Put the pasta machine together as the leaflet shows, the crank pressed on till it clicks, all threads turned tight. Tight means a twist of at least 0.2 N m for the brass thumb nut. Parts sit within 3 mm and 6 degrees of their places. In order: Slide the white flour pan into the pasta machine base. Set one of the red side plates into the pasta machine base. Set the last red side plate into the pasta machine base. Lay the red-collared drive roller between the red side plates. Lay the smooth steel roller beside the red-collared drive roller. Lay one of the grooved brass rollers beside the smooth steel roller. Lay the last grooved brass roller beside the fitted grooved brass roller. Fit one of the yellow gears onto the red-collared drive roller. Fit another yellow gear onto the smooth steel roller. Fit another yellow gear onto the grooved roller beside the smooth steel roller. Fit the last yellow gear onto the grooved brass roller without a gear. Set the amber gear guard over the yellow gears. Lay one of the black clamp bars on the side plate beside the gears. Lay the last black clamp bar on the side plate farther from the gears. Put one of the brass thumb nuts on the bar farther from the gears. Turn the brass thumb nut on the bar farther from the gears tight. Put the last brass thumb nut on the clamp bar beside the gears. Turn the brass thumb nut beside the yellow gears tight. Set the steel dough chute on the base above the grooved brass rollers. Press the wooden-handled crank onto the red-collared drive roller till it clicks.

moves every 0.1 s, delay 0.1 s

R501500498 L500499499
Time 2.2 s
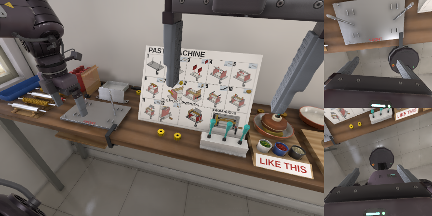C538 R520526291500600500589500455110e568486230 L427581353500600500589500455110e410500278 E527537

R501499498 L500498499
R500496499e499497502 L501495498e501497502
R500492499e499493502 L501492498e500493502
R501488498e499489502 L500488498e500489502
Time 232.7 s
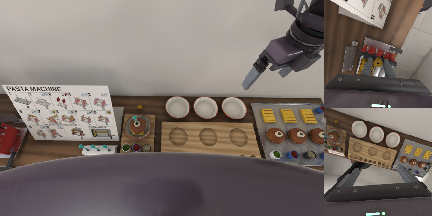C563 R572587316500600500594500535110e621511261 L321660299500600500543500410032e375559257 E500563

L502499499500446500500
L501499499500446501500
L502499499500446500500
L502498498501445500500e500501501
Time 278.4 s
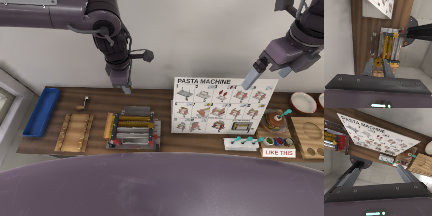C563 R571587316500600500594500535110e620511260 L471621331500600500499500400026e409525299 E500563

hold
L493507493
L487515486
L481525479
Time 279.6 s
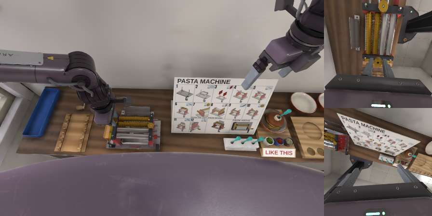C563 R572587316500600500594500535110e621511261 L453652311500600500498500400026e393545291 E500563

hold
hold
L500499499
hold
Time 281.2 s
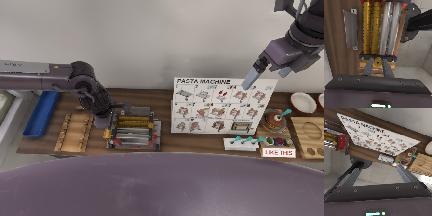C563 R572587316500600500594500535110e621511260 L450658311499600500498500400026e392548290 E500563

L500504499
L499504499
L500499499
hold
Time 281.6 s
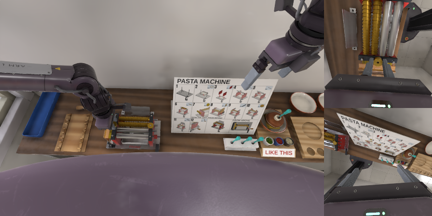C563 R572587316500600500594500535110e620511261 L450659311499600500498500400026e392549291 E500563

hold
hold
hold
hold
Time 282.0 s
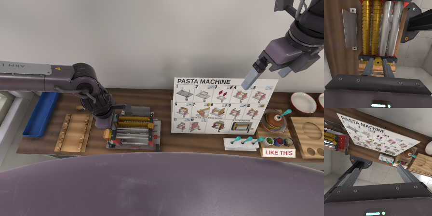C563 R572587316500600500594500535110e621511260 L451659310499600500498500400026e393549290 E500563

L500499499500522500500e499502500
L500499499500544500500
L500499499500552500500
L500499499500552500500e499503499
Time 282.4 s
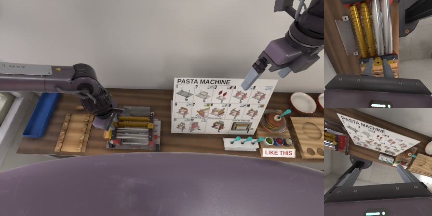C563 R572587316500600500594500535110e621511260 L451660310499600500457500410026e393549291 E500563

L500499500500552500500
L500499500500552500500
L500499500500552500500e500500500
L500499500500552500500
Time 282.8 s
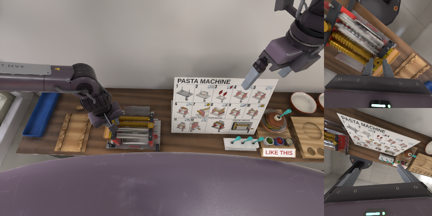C563 R572587316500600500594500535110e621510261 L450659310499600500405499468026e392549290 E500563

L501499500500552500500
L501499500500552500500e500502500
L501499500500552500500
L502499500500552500500
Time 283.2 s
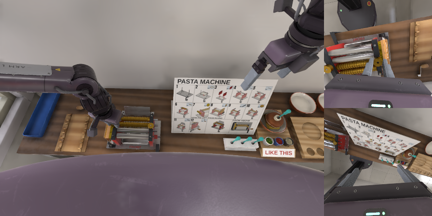C563 R572587316500600500594500535110e621511261 L450659310499600500411499546026e392549290 E500563

L502499500500552500500e501501500
L502499500500552499500
L502499500500551499500
Re498499502 L503499499500551499500e500502500
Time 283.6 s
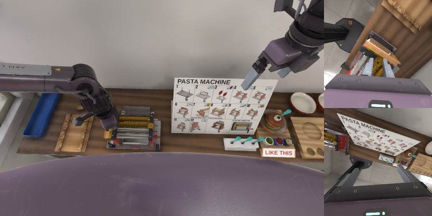C563 R572587316500600500594500535110e621511261 L450660311499600500470499595026e393549290 E500563

L503499499500552500500
L503500499499552500510
L503500499499552499506
L503499498499549499500
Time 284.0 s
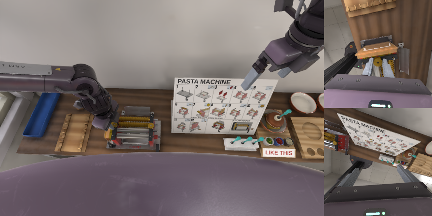C563 R572587316500600500594500535110e621511260 L450660311499600500547500588026e393548291 E500563

L502499498500530500500
L500500498500510500500
hold
hold
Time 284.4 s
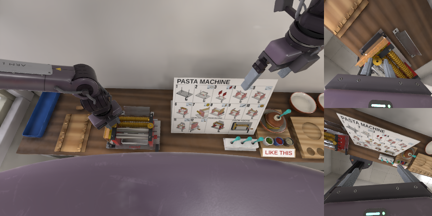C563 R572587316500600500594500535110e620511260 L450660310500600500576500565032e393547291 E500563

hold
hold
hold
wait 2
L500499500
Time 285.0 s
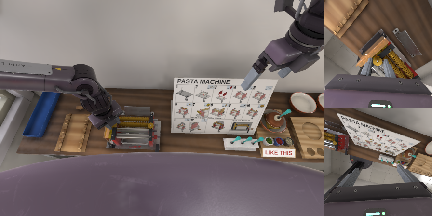C563 R572587316500600500594500535110e621511260 L450660310500600500576500565032e393547291 E500563

hold
hold
hold
L500500499500477500500
L499500499500454500500
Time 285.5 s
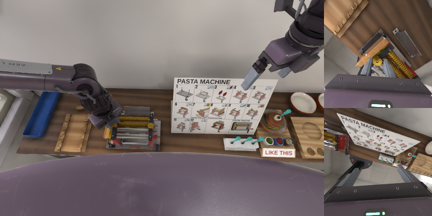C563 R572587316500600500594500535110e621511260 L451659311500600500572500569032e393547291 E500563

L499500499500446500500e496507498
L499500499500445500500
L500499499501446500500
L499499499501445500500
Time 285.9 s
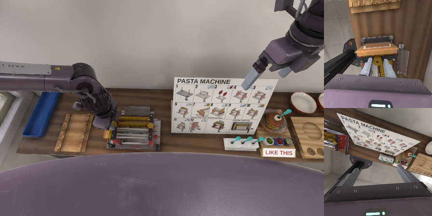C563 R572587316500600500594500535110e621510260 L450659311500600500499500600032e391551289 E500563

L499500498500445500500
L499500498500446500500e500505499
L500499499500446500500
L500499499500445500500
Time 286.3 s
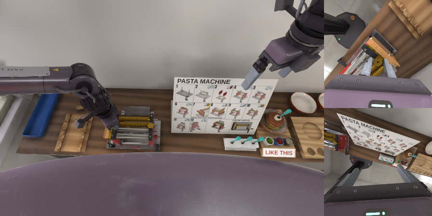C563 R572587316500600500594500535110e621510260 L450659311500600500425500566032e390554287 E500563

L500500499500445500500
L500500499501445500500
L500500499501445500500e501506499
L499499499500446500500
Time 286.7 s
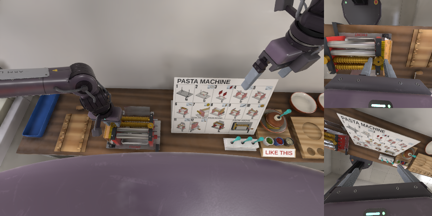C563 R572587316500600500594500535110e621510260 L450659311500600500401500488032e389557286 E500563

L500499499500446500500
L500500499500446500500
L500500499500446500500e501504500
L500499499500445500500
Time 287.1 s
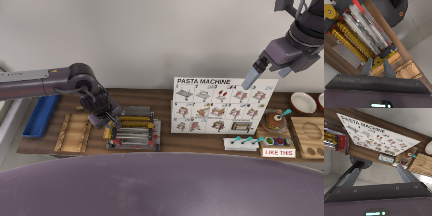C563 R572587316500600500594500535110e621510260 L450659311500600500442500419032e388560284 E500563

L500499499500445500500
L499500499500445500500
L500500499500446500500
L500499499500446500468e500504499
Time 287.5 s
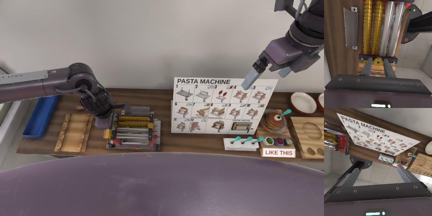C563 R572587316500600500594500535110e621510260 L450659311500600500522500402032e388563283 E500563

L500499499500445500500
L500500498500453500500
L500500498500492500500
L500499499500533500500e503495505
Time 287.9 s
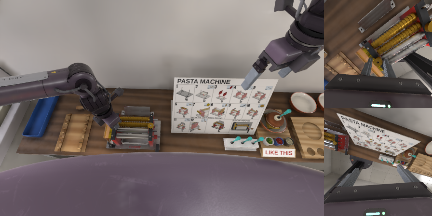C563 R572587316500600500594500535110e621511260 L450659311500600500579500439027e388564282 E500563

L500499499500551500500
L500499499500555500500
L500499499500555500500
L500499499500555500500e502493505
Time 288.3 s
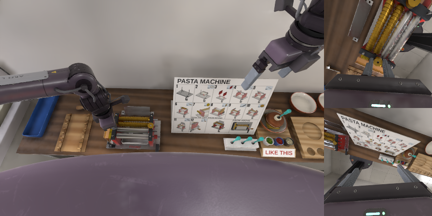C563 R572587316500600500594500535110e621511260 L450659311500600500515500401026e388562283 E500563

L500499499500555500500
L500499500500555500500
L500499500500554500500e503493505
L500499500500554500500
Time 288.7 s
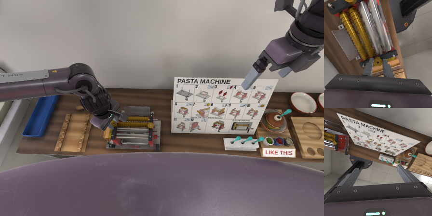C563 R572587316500600500594500535110e621510260 L450659311500600500437500422026e389559285 E500563

L500499500500555500500
L500499500500555500500
L500499500500555500500e504491506
L500499500500555500500
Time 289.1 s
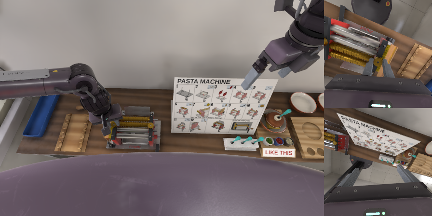C563 R572587316500600500594500535110e621511261 L450660311500600500400500495026e390556286 E500563

L500499500500555500500
L501499500500554500500
L501499500500554500500
L501499500500554500500e504491506
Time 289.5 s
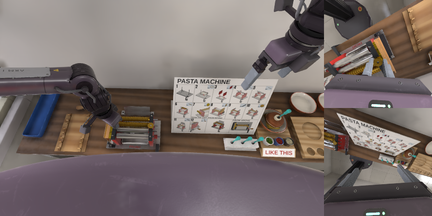C563 R572587316500600500594500535110e621511261 L450660311499600500429500571026e391554288 E500563

L501499500500555499500
L501499500500555499500
L501499500500555500500
L501499500500555500510e506490507
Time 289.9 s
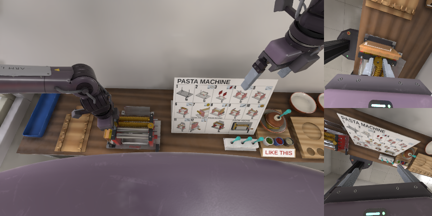C563 R572587316500600500594500535110e621511261 L450660311499600500505500600026e392550290 E500563

L501499499500554500506
L501499499500550500500
L500499499499532500500
hold
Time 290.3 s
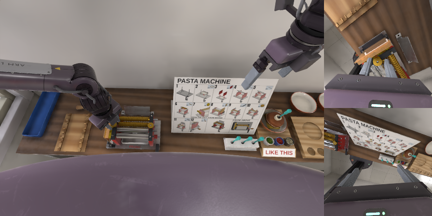C563 R572587316500600500594500535110e620510260 L450659311499600500573500568032e393546291 E500563

hold
L500500498
hold
hold
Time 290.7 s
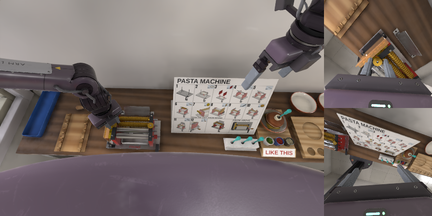C563 R572587316500600500594500535110e621510260 L450659311499600500576501565032e394546291 E500563

hold
L499499499500477500500
L499499499501454500500
L499500498501446500500e496507497
L499500498500446500500
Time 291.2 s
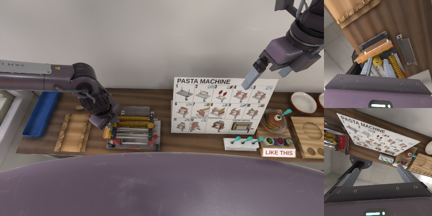C563 R572587316500600500594500535110e620510260 L450659311499600500539500592032e392549290 E500563

L500500499500446500500
L500500499501445500500
L500499499501445500500
L500499499500445500500e498506498
